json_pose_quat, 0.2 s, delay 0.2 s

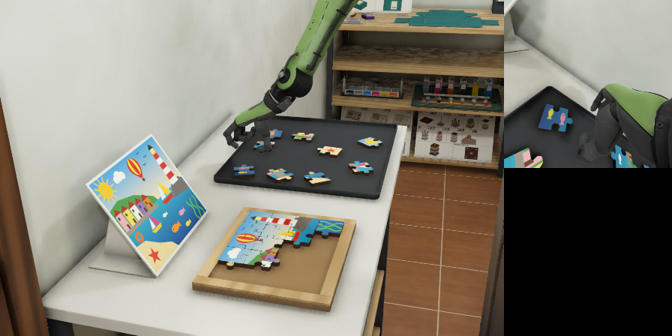R 132 -718 41, 4 -8 -100, 25 -96 8, 31, tips 16 15 107, 16 78 108, 7 44 74, -10 41 66. Base. Camera 1347 30 623, -78 -47 -40, -51 86 -3
{"arm": {"position": [0.132, -0.718, 0.041], "rotation": [0.040, 0.991, 0.128, 0.015], "gripper": 0.031, "thumb": [0.016, 0.015, 0.107], "index": [0.016, 0.078, 0.108], "middle": [0.007, 0.044, 0.074], "ring": [-0.010, 0.041, 0.066]}, "base": [0.000, 0.000, 0.000]}

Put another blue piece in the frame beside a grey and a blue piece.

{"arm": {"position": [0.037, -0.739, 0.040], "rotation": [-0.010, 0.991, 0.131, -0.015], "thumb": [0.015, 0.015, 0.108]}}
